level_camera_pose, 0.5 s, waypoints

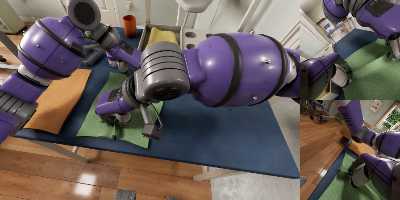R -86 337 151, -1 100 0, -98 -1 19, 1, tips 18 45 120, 22 61 125, 4 62 124, -13 58 122. L -52 338 306, 1 100 0, -98 1 19, 0, tips 17 -48 119, 20 -63 125, 4 -63 124, -13 -61 121. Base. Head 8 56. Camera 354, 0 83 56, 100 0 0
R479584288499600500402499519001t500500500i500500500m500500500r500500500 L487585326501600500402501519000t500500500i500500500m500500500r500500500 B500500500 E500500

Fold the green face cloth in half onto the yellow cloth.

R479583288500600499402500518000t502523488i498477491m501493497r500498500 L487584327499600500402499519000t502481490i500521492m500508497r500502500 B501500500 E500499
